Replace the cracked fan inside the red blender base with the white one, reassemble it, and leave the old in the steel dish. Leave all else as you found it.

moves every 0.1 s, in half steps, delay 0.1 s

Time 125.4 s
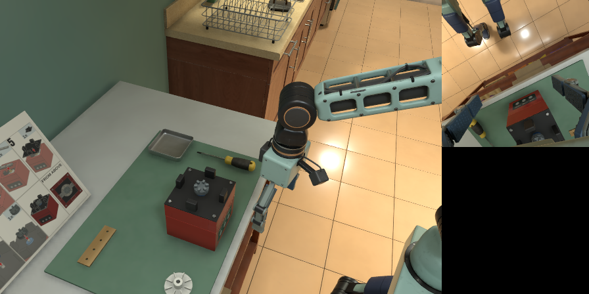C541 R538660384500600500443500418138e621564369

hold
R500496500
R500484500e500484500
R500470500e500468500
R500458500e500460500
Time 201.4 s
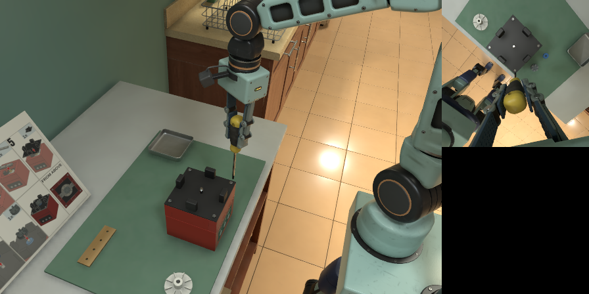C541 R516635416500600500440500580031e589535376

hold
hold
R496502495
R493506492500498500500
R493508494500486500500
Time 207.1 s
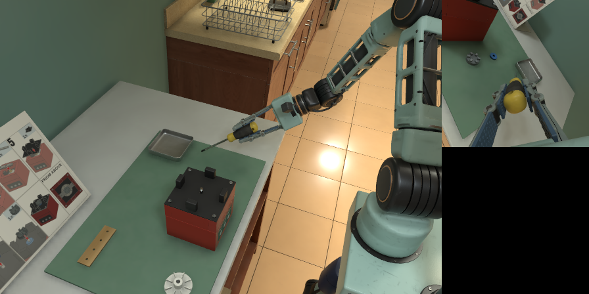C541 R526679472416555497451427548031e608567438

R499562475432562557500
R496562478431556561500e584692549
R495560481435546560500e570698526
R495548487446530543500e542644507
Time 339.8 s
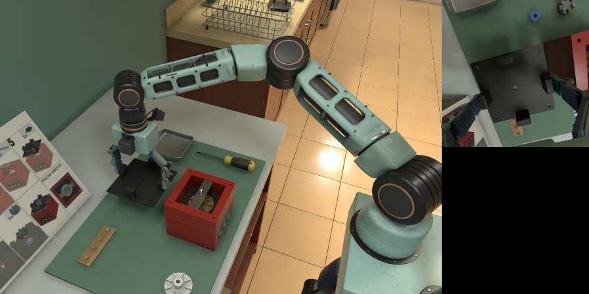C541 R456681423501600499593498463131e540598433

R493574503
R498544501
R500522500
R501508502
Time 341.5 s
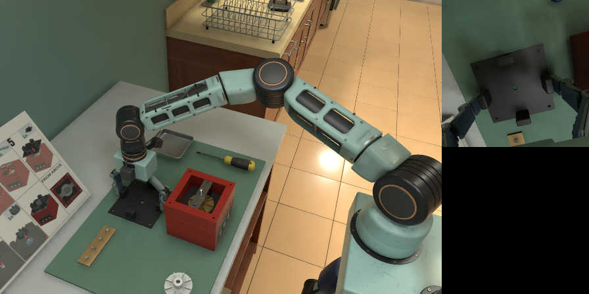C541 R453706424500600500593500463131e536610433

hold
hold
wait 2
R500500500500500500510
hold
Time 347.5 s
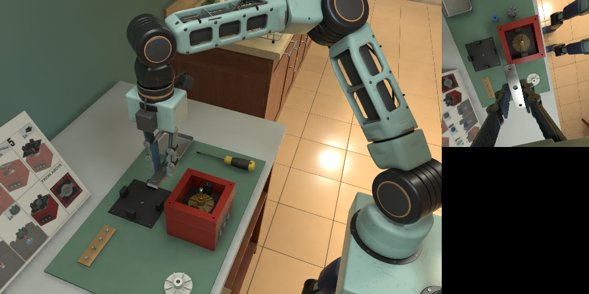C541 R475638389501600500593499463024e557564422

R469624471e451550506
R477626479
R482628486
R487628488e461558509
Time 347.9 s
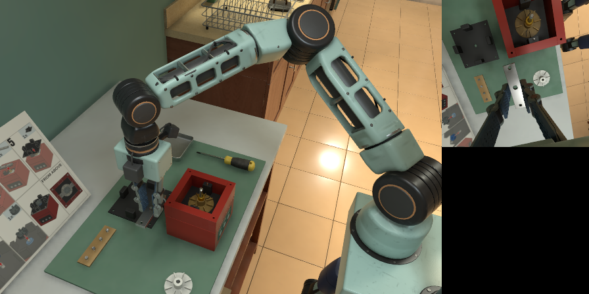C541 R468665383501600500593500463024e545575422

R490628491e461562511
R494626496e464560507
R499604496e474550504
R501576497
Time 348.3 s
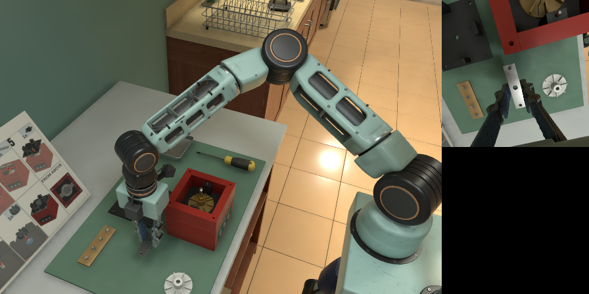C541 R466692382501600500593500463024e536588423

R500548500
R501526502
R501510502
hold
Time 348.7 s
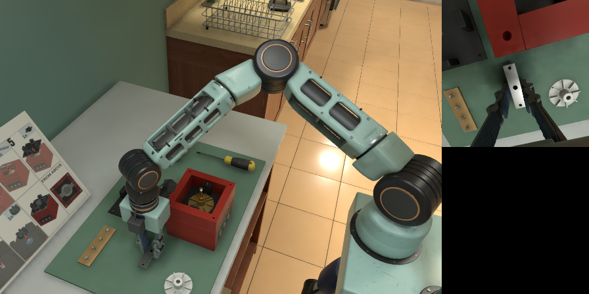C541 R466702382500600500593500463024e533594423

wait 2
R500500500
R500502500
R500504500
R499508498
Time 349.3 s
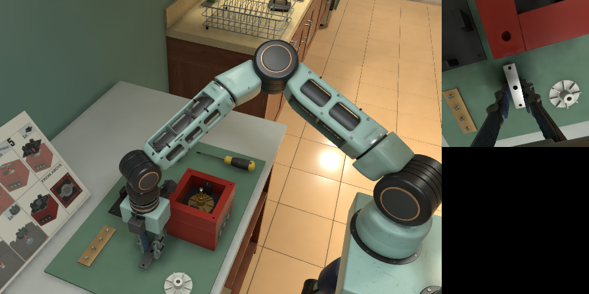C541 R466702382500600500593500463024e533594423

R499510498
R500508500
R500506500
R500506500
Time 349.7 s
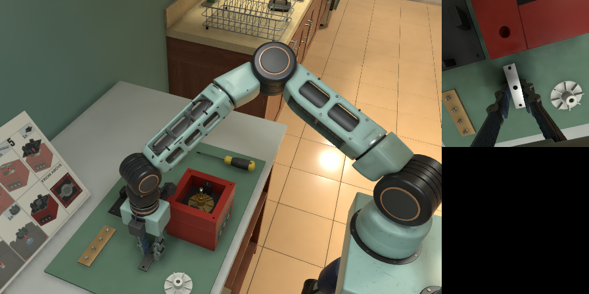C541 R466704382500600500593500463024e532595423

R500500500
hold
hold
hold
hold
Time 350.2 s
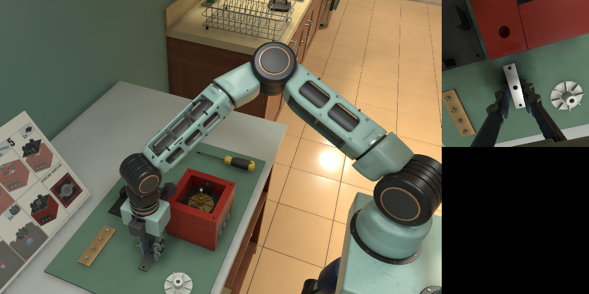C541 R466704382500600500593500463024e532595423

hold
R500500500500500500512
hold
hold
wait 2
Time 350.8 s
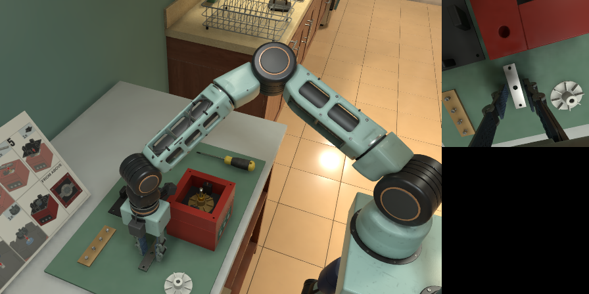C541 R466704382500600500593500463036e532595423

hold
R502474499500500500492
R503444501
R509410507
R517388515e544442509
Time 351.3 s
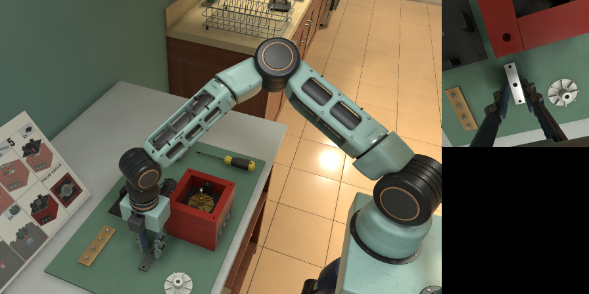C541 R466700382500600500593500463029e534591423

R530378527e558440516
R546386540e573438521
R566404554499498498500
R580426568
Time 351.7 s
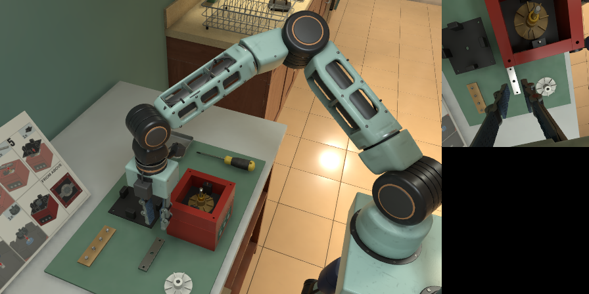C541 R471676386499600500593501463028e547578426

R588456577e606462534
R587484575e599478534
R567508556e570492524
R542520535e538500515
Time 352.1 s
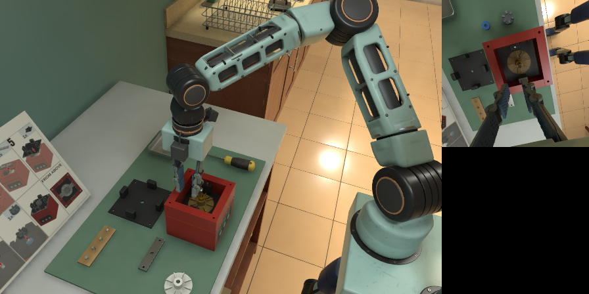C541 R491663402499600500593501464028e569568433

R517518515e512506508
R507512506
R501506502
hold
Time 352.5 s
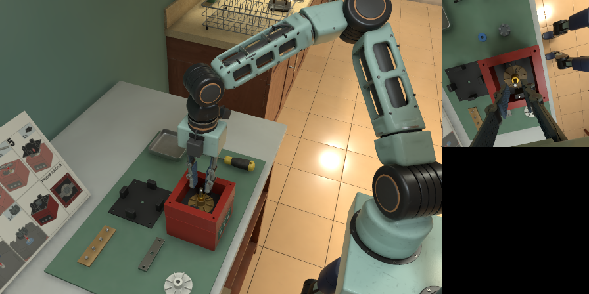C541 R496666407500600500593500464028e575569435

hold
hold
R500520500
R500540500
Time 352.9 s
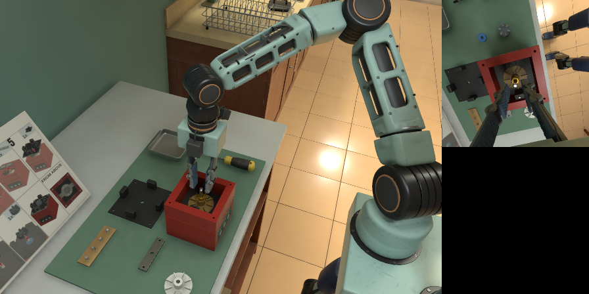C541 R496666407500600500593500464028e574569435

R500546500
R502538499
R502526499
R500516500
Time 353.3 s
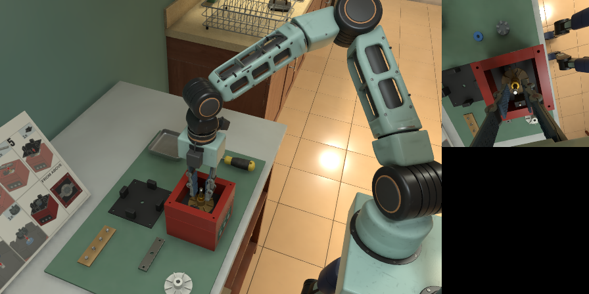C541 R496675407500600500593500464028e572572437

hold
hold
R500500500500500500472
hold
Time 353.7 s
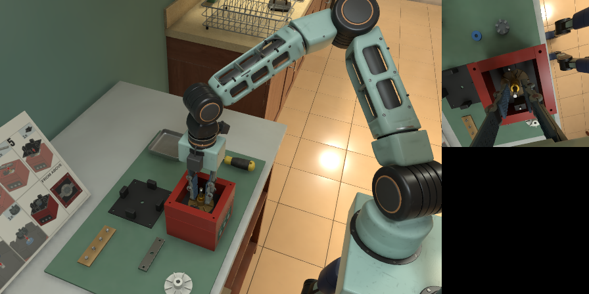C541 R496677407500600500593500464028e571573437

hold
hold
hold
hold
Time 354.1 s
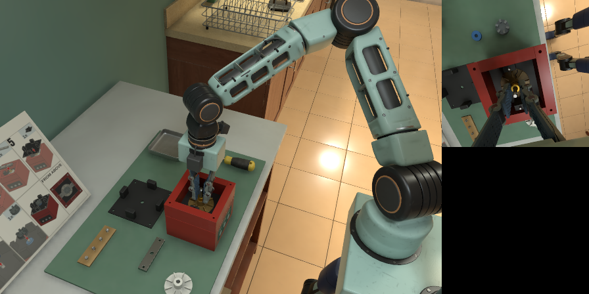C541 R496677407500600500593500464017e571573437

hold
hold
R500476500e508494499
R500454500e516484496
R503440501e520478490
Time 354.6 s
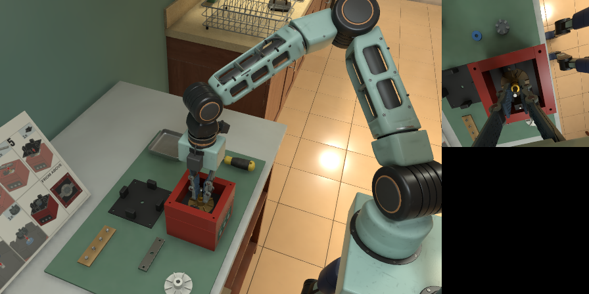C541 R496675407500600500593500464017e572572437

R507442508e527478492
R536456533e556482502
R567476562e585488510
R586510578e597500518
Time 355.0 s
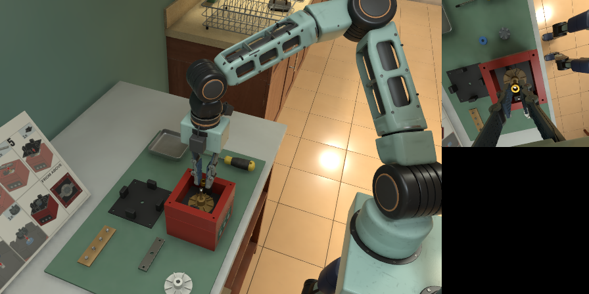C541 R498664409500600500593500464017e579567436

R590544581e590514521
R578576573e568526525
R564598559e543536528
R546614542e516544530
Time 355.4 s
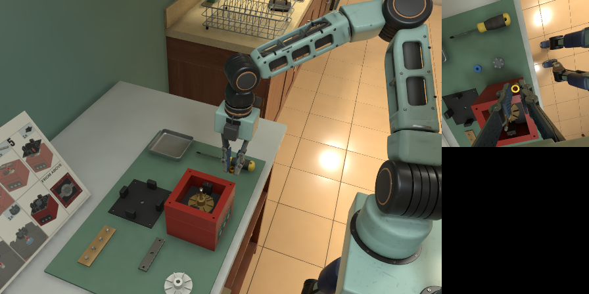C541 R518672427500600499593500464017e599570440

R532618528e495550532
R517598515e485544527
R506568504e482532520
R503540501
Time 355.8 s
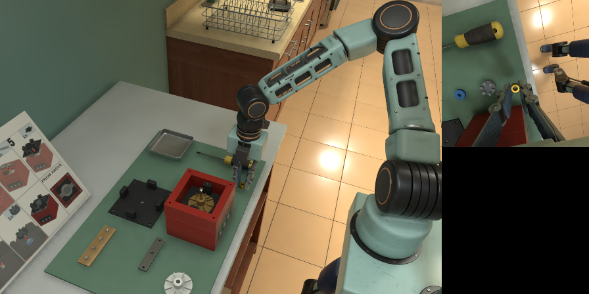C541 R526696434500600499593499464017e599581447

R500520500
R500508500
hold
hold
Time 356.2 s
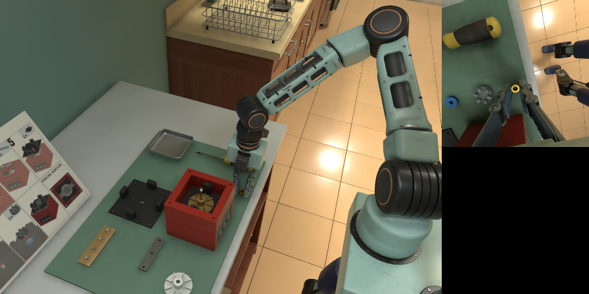C541 R526702434500600500593500464017e597584449

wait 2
R500502500
R500506500
R498510501
R498510501
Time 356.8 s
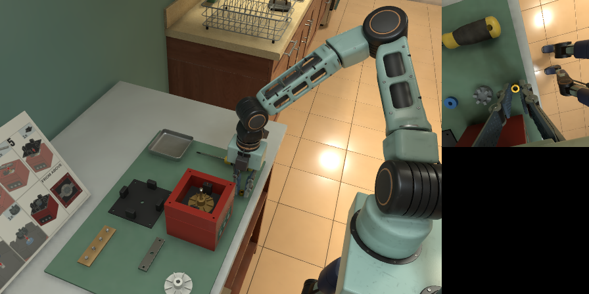C541 R526703434500600500593500464017e597584449

R500508500
R500506500
R500506500
R500500500
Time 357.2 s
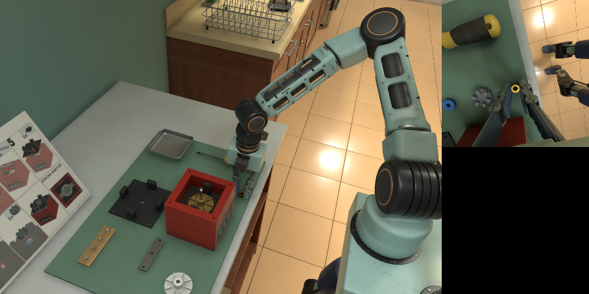C541 R526704434500600500593500464017e596585450

hold
hold
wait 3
R500500500500500500511
hold
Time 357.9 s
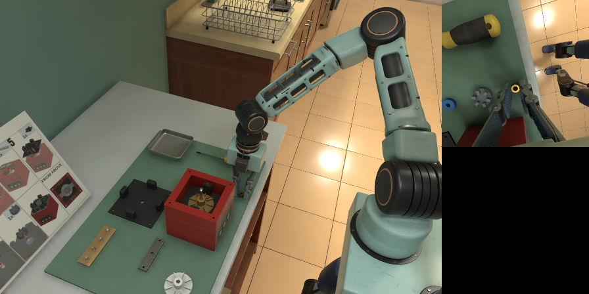C541 R526704434500600500593500464017e596585449

hold
hold
hold
hold
R500474500500500500506
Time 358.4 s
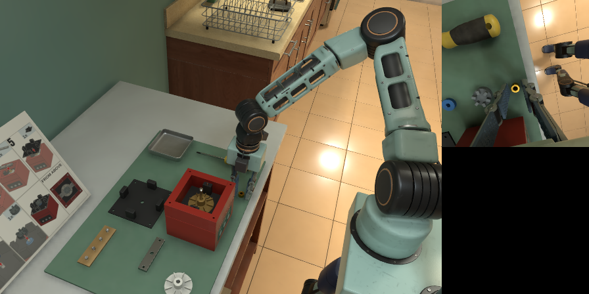C541 R526704434500600500593500464028e596585449

R499444498
R493412492e522454474
R483388485e522448468
R470380473e505448464
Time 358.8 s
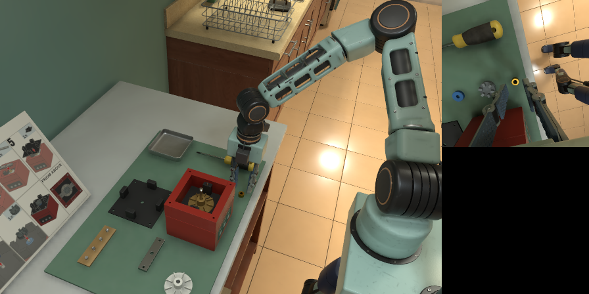C541 R525693433500600500593500464034e599578446

R456386459e485454467
R436404441e455464472
R421428430e431476477
R414458422e411488481
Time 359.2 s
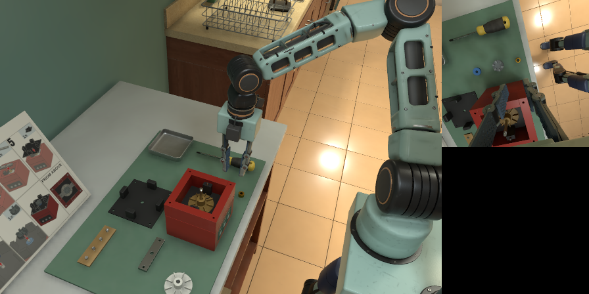C541 R516668425500600500593500464034e597568438

R416484421e404500484
R436506441e423508489
R460518464e451512495
R483518485
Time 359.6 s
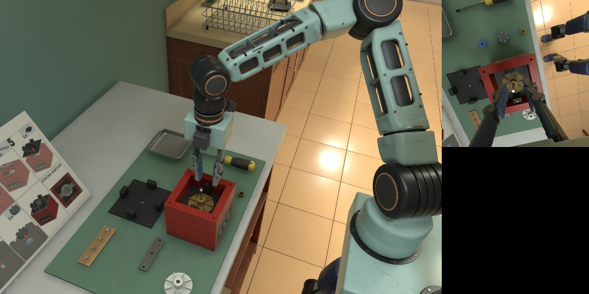C541 R499663409501600500593499464034e578567435

R494512496
hold
R500502500
hold
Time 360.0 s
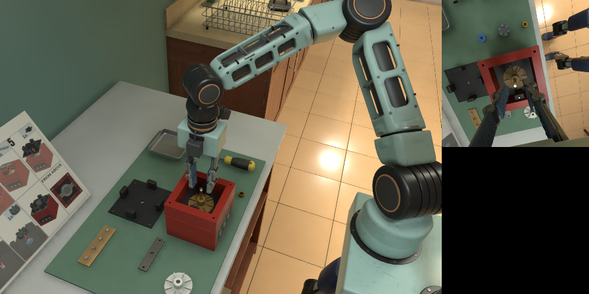C541 R496666407500600500593500464034e574568435

hold
R500516500
R500534500
R500542500
R500544500
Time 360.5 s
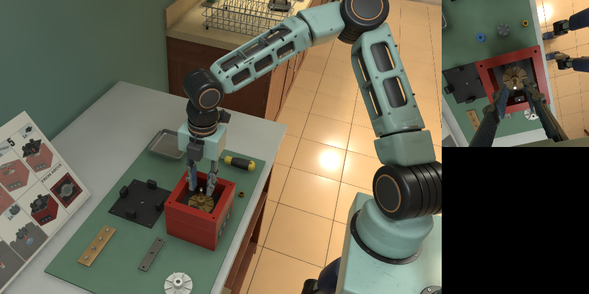C541 R496670407500600500593500464034e573569435

R500538500
R500530500e490514508
R500518500e494512507
R500510500
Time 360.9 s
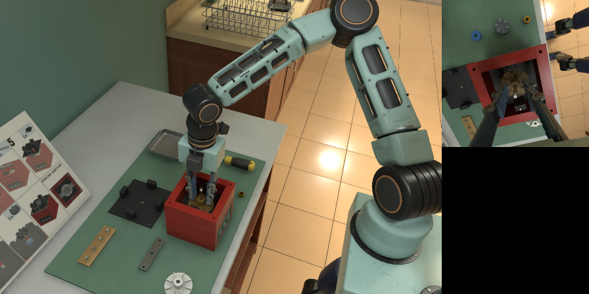C541 R496678407500600500593499464034e570573437

hold
R500502500
R500500500500502500466
hold
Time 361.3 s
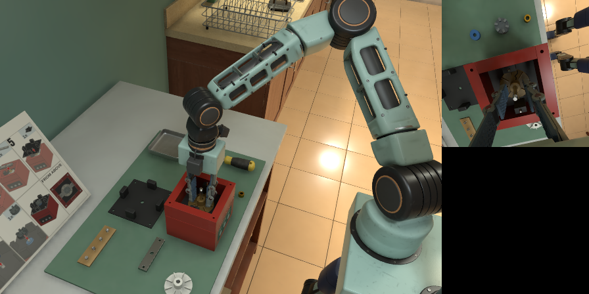C541 R496680407500600500593500464034e570573437

hold
hold
hold
hold
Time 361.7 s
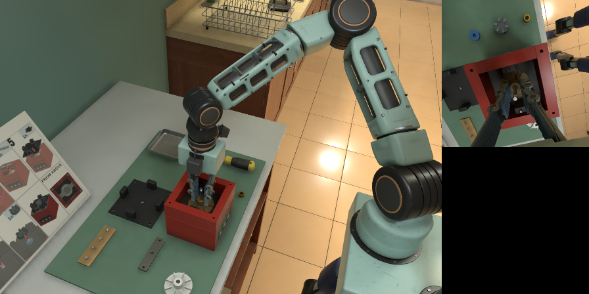C541 R496680407500600500593500463021e570573437

hold
hold
R500478500
R500456500
R500442500
